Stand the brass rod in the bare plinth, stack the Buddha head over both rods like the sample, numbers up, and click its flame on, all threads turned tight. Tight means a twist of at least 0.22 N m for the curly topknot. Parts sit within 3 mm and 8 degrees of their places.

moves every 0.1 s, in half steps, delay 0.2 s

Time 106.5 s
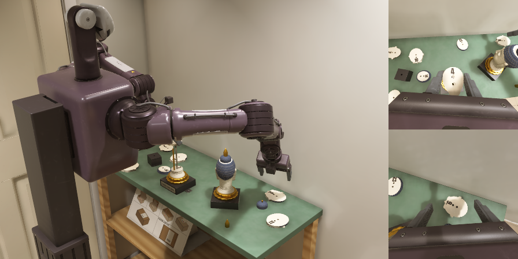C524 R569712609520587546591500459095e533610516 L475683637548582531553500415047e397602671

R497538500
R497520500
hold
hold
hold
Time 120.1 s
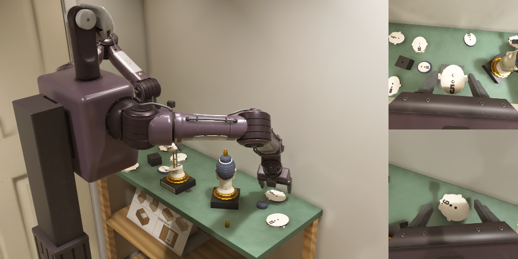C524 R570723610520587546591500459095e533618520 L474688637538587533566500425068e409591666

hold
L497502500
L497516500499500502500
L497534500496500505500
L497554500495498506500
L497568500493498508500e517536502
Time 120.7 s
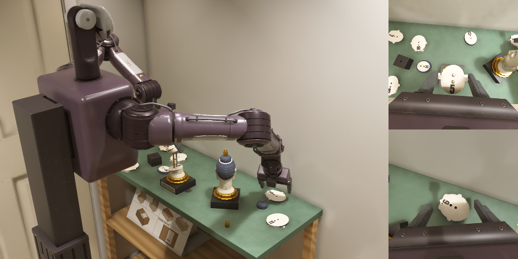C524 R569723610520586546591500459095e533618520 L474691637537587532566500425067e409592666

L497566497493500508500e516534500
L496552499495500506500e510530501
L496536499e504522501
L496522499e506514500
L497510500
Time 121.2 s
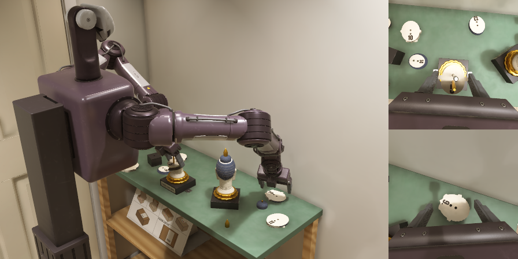C524 R570723610520587546591500459095e533618520 L474707637531591528566500425067e413601666

hold
hold
L497500500499498502514
hold
L497500500500500500500
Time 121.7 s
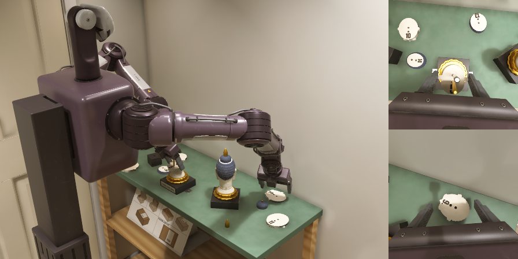C524 R570723610520586546591500459095e533618520 L473709637530591528566500425067e414603666

hold
L498498499
hold
L495496496
L485484487
L473470476
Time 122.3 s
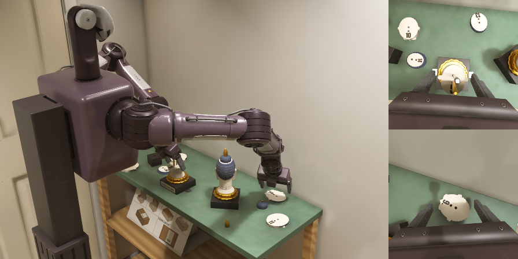C524 R569723610520587546591500459095e533618520 L473710637530591527567500425081e414603666

L459456467
L447448470
L438460507501496498500
L433478553501494498500e398486528
L435492587501494498500e357498530
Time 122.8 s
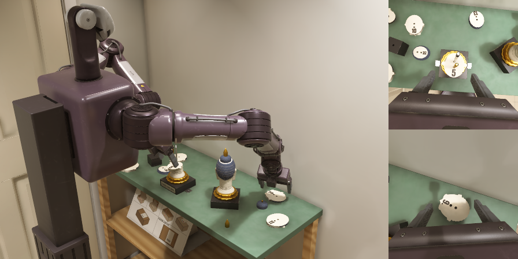C524 R569723610520586546591500459095e533618520 L465701631530591527567500425081e412598666

L436502604501494498500e340508517
L441506605501492498500e340530501
L449506604503492497500e342556484
L454510608503494497500e359564473
L458512615504492498500e395550465
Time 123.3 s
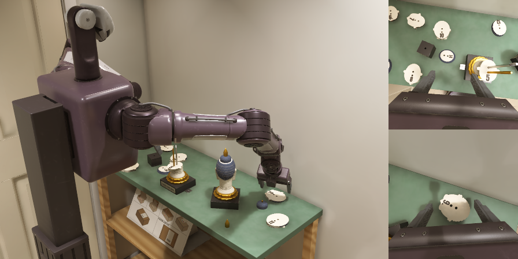C524 R569723610520587546591500459095e533618520 L449698653530590530571500430081e374600671

L468516618503492500500
L481520619503492500500
L494522619503492497500
L501524618503494497503
L505524616504494498500
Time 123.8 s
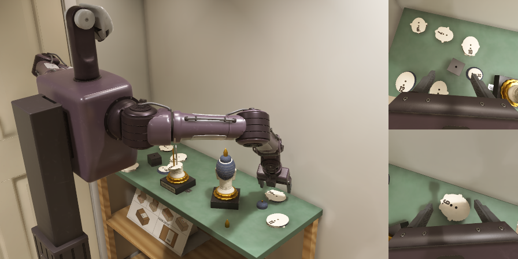C524 R569723610520587546591500459095e533618520 L439703685529589534576500435081e349611664

L508524616504492498500
L509526614503492497500
L511524615503492497500
L511524613503494497500e577508522
L510524604504494498500
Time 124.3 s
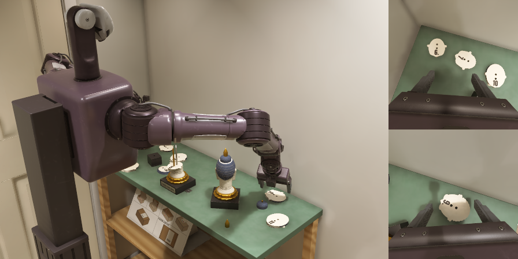C524 R569723610520587546591500459095e533618520 L440711718528588538580500440084e359612668

L507526583504494498500
L507530559
L505530531501498498500
L503530508
L501520498
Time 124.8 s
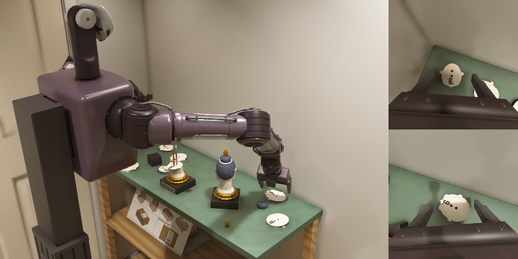C524 R569723610520587546591500459095e533618520 L442719745528587541583500445084e376617672

hold
hold
hold
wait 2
L501496496
L502496494
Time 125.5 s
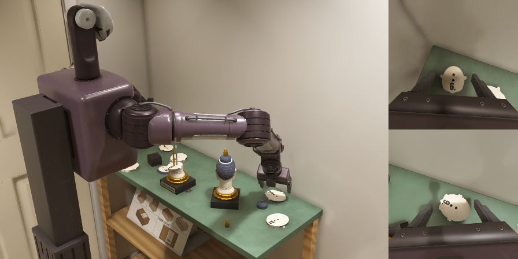C524 R569723610520587546591500459095e533618520 L443724747528587542584500445084e380620672

L501496496
hold
hold
L500514497
L500530497
L500534497
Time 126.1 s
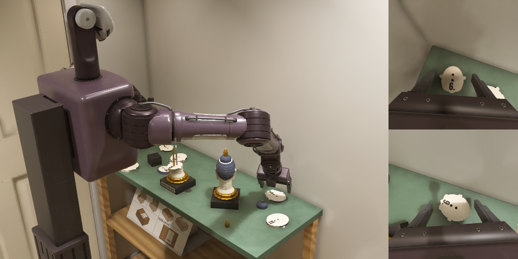C524 R569723610520587546591500459095e533618520 L443723746528587542584500445084e380620672

L500528497
L498516496
hold
hold
L500496497500500500493
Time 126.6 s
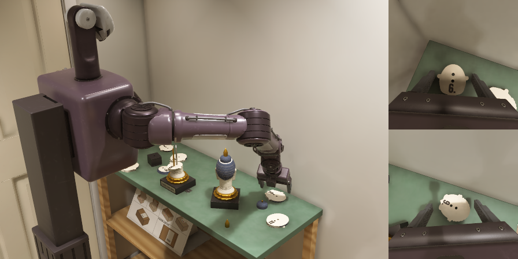C524 R569723610520587546591500459095e533618520 L443731746528587541583500445084e383625672

hold
hold
hold
hold
L498498496502500501493
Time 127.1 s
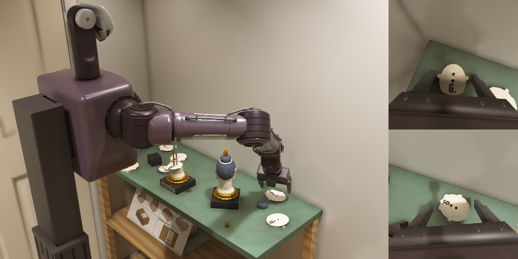C524 R569723610520587546591500459095e533618520 L443731746528587541584500445084e384625672

hold
L500498497500500500493
hold
L498498499500500500493
L498498499500500500504
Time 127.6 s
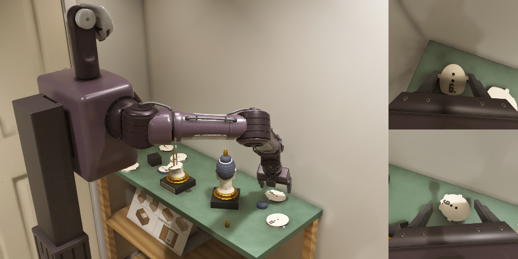C524 R569723610520587546591500459095e533618520 L443731746527587542584500445070e384625672

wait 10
L498476496
L499454492
L506436468500502500500
L514430441500504500500
L523432416500506500500e454458497
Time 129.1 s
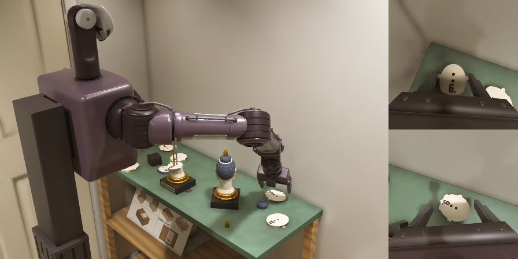C524 R569723610520587546591500459095e533618520 L443727746527587542584500445070e381622672

L527440399500508500500e463464497
L531446392500508500500
L529448390499508502500
L529446390499508502500
L529446390500508500500
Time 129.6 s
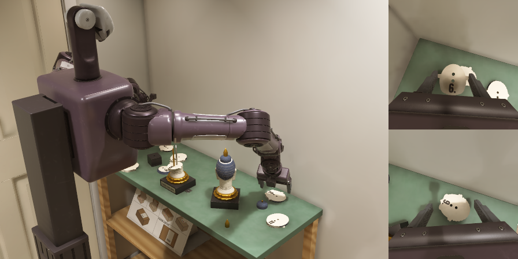C524 R569723610520587546591500459095e533618520 L449710723530586540580500440070e367611671

L531446389500508500500
L529446390500508500500e517480504
L529448390499506502500
L531448389499506502500
L531448389500508500500
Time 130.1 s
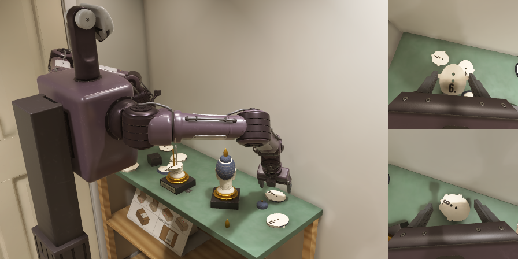C524 R569723610520587546591500459095e533618520 L457695694533586538576500434070e364607670

L531448389500508500500
L530454386499508502500e583466506
L532462384499508502500e595460501
L532476384500508500500e603464494
L528490392500506500500e608456483
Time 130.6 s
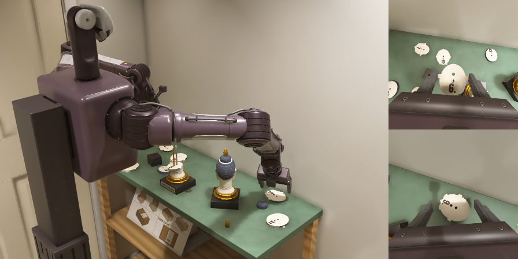C524 R569723610520587546591500459095e533618520 L465682664535587536571500429070e378600672

L522502413500504500500e600456473
L515510437500504500500e577464472
L507518461e547484483
L500524482e528504492
L497516495
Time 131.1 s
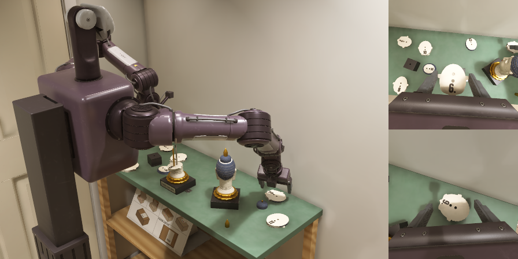C524 R570723610520587546591500459095e533618520 L473680639537586534567500426070e404589666

L497504500
hold
L498498499
hold
L498502499500502500500
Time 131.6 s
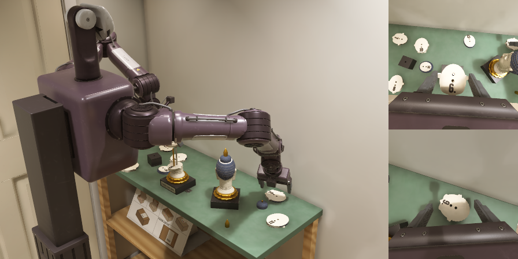C524 R569723610520587546591500459095e533618520 L473683637537587533567500425070e408589665

L497506500500504500500
L497510500
L498514499
L498518499
L496518499
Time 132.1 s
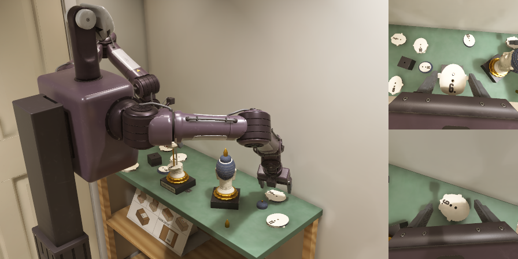C524 R569723610520587546591500459095e533618520 L473685637538587533565500424070e408590666

L496510499
hold
hold
hold
hold
L498516499
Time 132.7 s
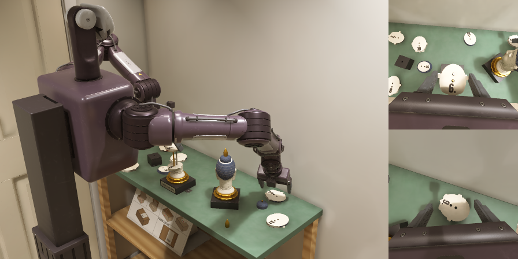C524 R569723610520587546591500459095e533618520 L473688637538587533565500424070e409592666

L498534499
L498550499500498500500
L498558499
L497556500
L496546499e511526499
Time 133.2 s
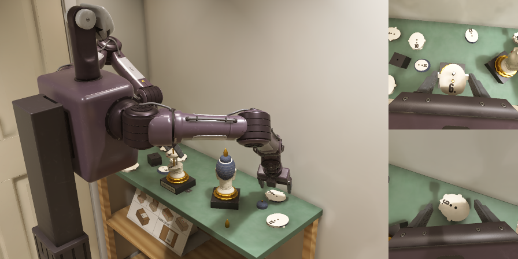C524 R569723610520587546591500459095e533618520 L473697636537587533566500425070e411597666

L496532499
L498520499
hold
hold
hold
